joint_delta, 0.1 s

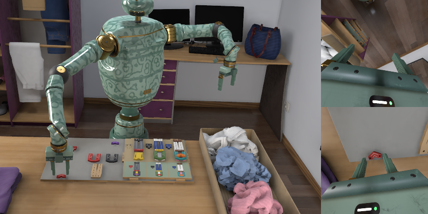R joints 50 78 -80 55 121 -68 26, 326 -681 42, -1 0 -100, 57 82 -1, 47. L joints 107 61 -108 105 124 -98 73, 456 326 239, 0 0 -100, 0 100 0, 110. Torso joints 381. Base. Camera 1563 -1374 1042, -62 65 -43, 71 71 6

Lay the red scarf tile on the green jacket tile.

R491481501475503509486500 B500500500
